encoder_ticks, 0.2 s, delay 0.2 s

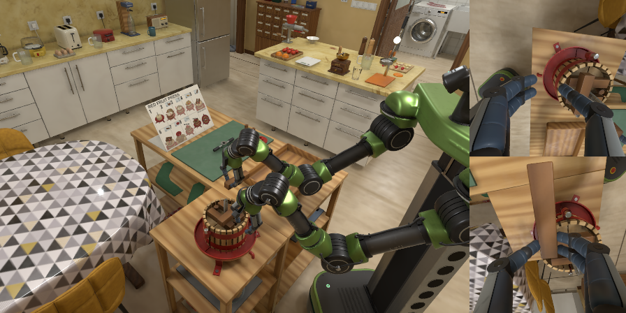R joints -10 53 84 -35 -108 -140, 715 -166 1034, 3 2 -100, -66 75 -1, 22, tips 0 -19 145, 12 20 146, -12 20 146. L joints -10 47 98 22 -102 158, 679 69 1044, 10 -4 -99, 71 -70 10, 34, tips 0 26 145, 12 -25 147, -12 -25 147. Torso joints 490. Base. Camera 763 743 1844, -5 -80 -60, -100 5 2
1932,2651,2999,1655,825,458,22,0,-19,145,12,20,146,-12,20,146,1931,2583,3158,2303,885,3848,34,0,26,145,12,-25,147,-12,-25,147,490,0,0,2048

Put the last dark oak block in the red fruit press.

1889,2825,2625,1687,947,573,7,0,5,135,12,-2,136,-12,0,138,1981,2531,3267,2340,846,3833,34,0,26,145,12,-25,147,-12,-25,147,490,0,0,2048
